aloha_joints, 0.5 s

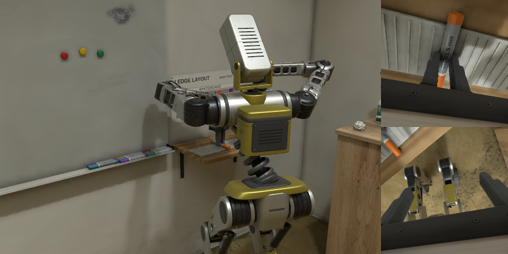R joints 119 47 -93 133 -63 90 -94, 280 -140 184, 0 0 -100, 0 -100 0, 110. L joints 96 16 -105 101 93 -76 106, 389 10 25, 0 0 -100, 38 -93 0, 17. Torso joints 243. Base. Camera -1252 564 608, 93 -23 -28, -24 -97 -1
[1.682, 0.281, -1.836, 1.770, 1.631, -1.321, 1.854, 0.16, 2.081, 0.820, -1.618, 2.324, -1.094, 1.572, -1.645, 1.00, 0.243, 0.000, 0.000, 0.000]

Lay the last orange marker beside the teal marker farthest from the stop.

[1.744, 0.363, -1.787, 1.843, 1.690, -1.392, 1.773, 0.10, 2.081, 0.818, -1.618, 2.323, -1.094, 1.572, -1.644, 1.00, 0.243, 0.000, 0.000, 0.000]
